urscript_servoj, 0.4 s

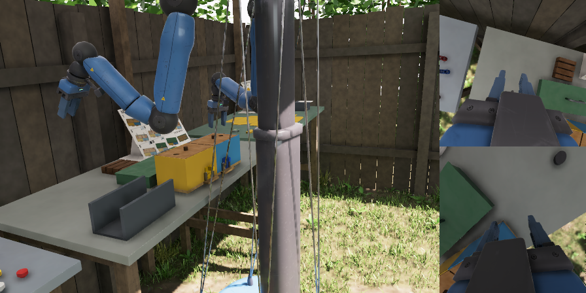R joints 15 -3 114 1 -102 1, 436 -309 168, 17 -4 -99, -27 -96 -1, 64. L joints 35 7 133 10 -109 -12, 451 433 343, 51 16 -85, 31 -95 0, 32. Torso joints 825. Base. Camera -750 987 505, 65 -72 -25, -75 -66 -6
servoj([0.2640, -0.0442, 1.9958, 0.0097, -1.7789, 0.0092]) # right
rq_move(80) # right
servoj([0.6131, 0.1260, 2.3154, 0.1694, -1.8972, -0.2020]) # left
rq_move(167) # left
set_torso([0.825])
set_base([0.000, 0.000, 0.0000])

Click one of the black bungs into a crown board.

servoj([0.4465, 0.1117, 1.7342, 0.0131, -1.6435, -0.0479]) # right
servoj([0.6122, 0.1259, 2.3156, 0.1678, -1.8971, -0.2021]) # left
